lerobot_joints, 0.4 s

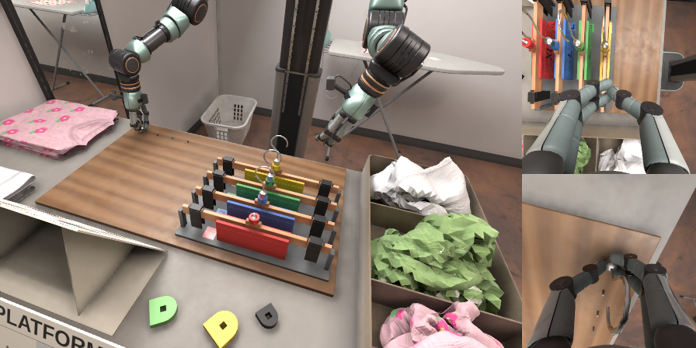R joints 16 25 52 25 -71 148, 457 -469 852, 0 0 -100, -96 -27 0, 5, tips 0 -11 144, 12 9 145, -12 12 147. L joints 33 5 68 30 -100 3, 587 180 1046, 1 -42 -91, -100 0 -1, 0, tips 0 6 144, 12 -3 146, -12 -3 146. Torso joints 937. Base. Camera 1177 173 1397, -74 -18 -64, -29 96 6
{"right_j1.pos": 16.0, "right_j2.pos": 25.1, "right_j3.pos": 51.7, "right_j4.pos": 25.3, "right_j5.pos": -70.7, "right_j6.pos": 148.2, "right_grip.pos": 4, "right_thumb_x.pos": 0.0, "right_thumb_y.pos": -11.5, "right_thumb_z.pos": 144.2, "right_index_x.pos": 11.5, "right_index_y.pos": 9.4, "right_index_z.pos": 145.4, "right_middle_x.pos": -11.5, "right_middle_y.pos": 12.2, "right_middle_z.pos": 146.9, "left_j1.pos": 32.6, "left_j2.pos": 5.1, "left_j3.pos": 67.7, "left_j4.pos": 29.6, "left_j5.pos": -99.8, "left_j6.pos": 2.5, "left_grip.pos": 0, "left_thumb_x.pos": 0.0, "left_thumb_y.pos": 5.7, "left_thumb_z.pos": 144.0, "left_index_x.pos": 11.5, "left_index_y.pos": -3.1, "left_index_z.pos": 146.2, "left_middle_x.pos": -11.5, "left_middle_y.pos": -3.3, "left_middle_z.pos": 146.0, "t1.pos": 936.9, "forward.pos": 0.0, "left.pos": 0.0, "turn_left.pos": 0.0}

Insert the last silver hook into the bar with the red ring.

{"right_j1.pos": 13.4, "right_j2.pos": 26.1, "right_j3.pos": 62.1, "right_j4.pos": 25.8, "right_j5.pos": -77.7, "right_j6.pos": 136.2, "right_grip.pos": 0, "right_thumb_x.pos": 0.0, "right_thumb_y.pos": 0.5, "right_thumb_z.pos": 139.3, "right_index_x.pos": 11.5, "right_index_y.pos": 1.4, "right_index_z.pos": 142.3, "right_middle_x.pos": -11.5, "right_middle_y.pos": -1.9, "right_middle_z.pos": 140.8, "left_j1.pos": 32.6, "left_j2.pos": 5.1, "left_j3.pos": 67.6, "left_j4.pos": 29.6, "left_j5.pos": -99.7, "left_j6.pos": 2.5, "left_grip.pos": 0, "left_thumb_x.pos": 0.0, "left_thumb_y.pos": 5.4, "left_thumb_z.pos": 143.5, "left_index_x.pos": 11.5, "left_index_y.pos": -2.1, "left_index_z.pos": 145.8, "left_middle_x.pos": -11.5, "left_middle_y.pos": -2.1, "left_middle_z.pos": 145.5, "t1.pos": 936.9, "forward.pos": 0.0, "left.pos": -0.1, "turn_left.pos": 0.0}
